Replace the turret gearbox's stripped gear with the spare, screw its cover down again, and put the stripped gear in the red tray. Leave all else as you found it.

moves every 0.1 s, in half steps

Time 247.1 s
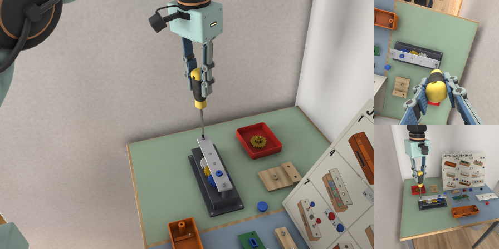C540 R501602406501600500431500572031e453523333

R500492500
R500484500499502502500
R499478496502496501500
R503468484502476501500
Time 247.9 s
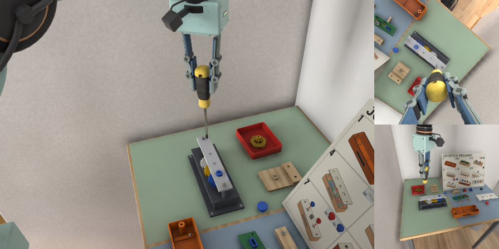C540 R504596397500600500404500528031e454520324

R519494439498392499500
R519496439498390499500
R519496439500390500500
R519496439500390500500
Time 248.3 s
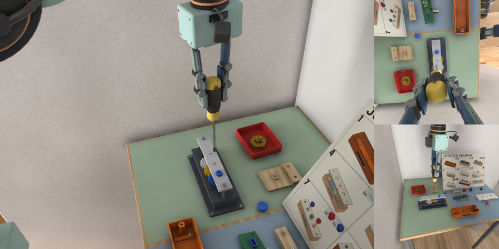C540 R508595384500600500414500449031e455517313

R519496441498392499500
R518496447498400499500e512500453
R515496452498412499500e511502455
R512498466500438500500
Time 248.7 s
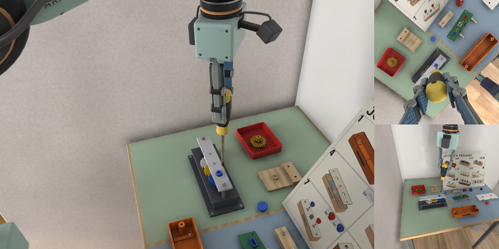C540 R511594372500600500472500404031e457516303

R507498479500460500500
R503500491500480500500
hold
hold
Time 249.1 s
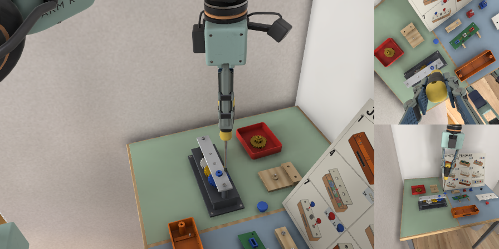C540 R512594369500600500491500400031e458516300

hold
R499506496
R500514489
R498522487
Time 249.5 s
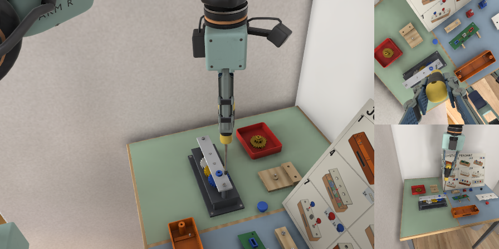C540 R512596368500600500491500400031e458516299

R496526486
R497524490
R497518497
R498514499
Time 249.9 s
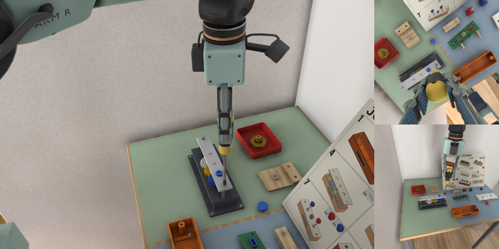C540 R511601366500600500491500400031e457516298

R500508500
hold
hold
R499508502500546500500
R497508501500592500500
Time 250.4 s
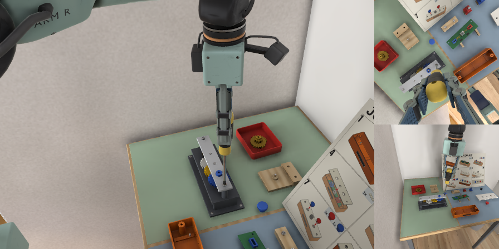C540 R511601366500600500477500403031e457515299

R497510501500606500500
R499510502499608502500
R499510502501610503500
R499510502502610501500
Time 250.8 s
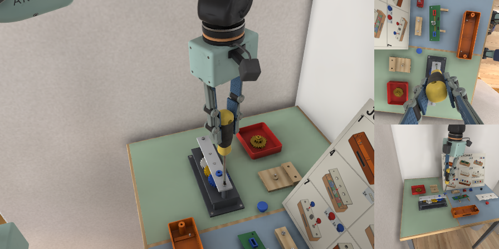C540 R511601366500600500414500450031e452513303

R499510502500610500500
R499510502499610502500
R499510502499610502500
R499510502502610501500
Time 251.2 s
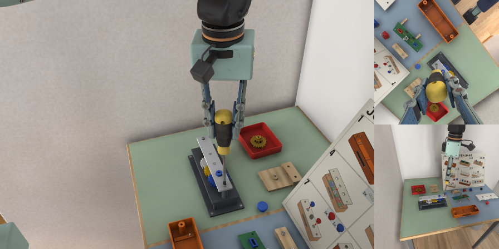C540 R511601366500600500404500529031e449511307

R499510502502608501500
R499510502501608503500
R499510502501608503500
R499510502501610503500
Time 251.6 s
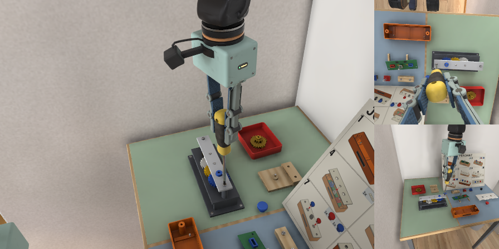C540 R511601366500600500456500590031e446510311

R499510502499610502500
R499510504501610503500e497502509
R499510502501608503500
R499510502502610501500
